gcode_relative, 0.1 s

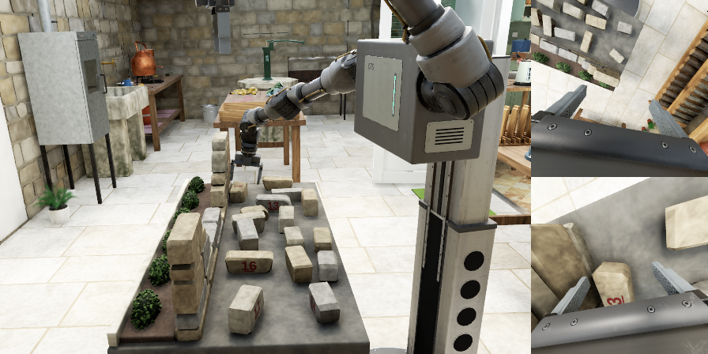R 390 -792 66, 16 -4 -99, -96 23 -17, 110. L 544 141 671, 0 0 -100, 0 100 0, 110. Base. Camera 629 1060 702, -17 -93 -32, -98 19 -3

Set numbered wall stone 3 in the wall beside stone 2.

T1 G91 G1 X1.0 Y-0.7 Z-4.7
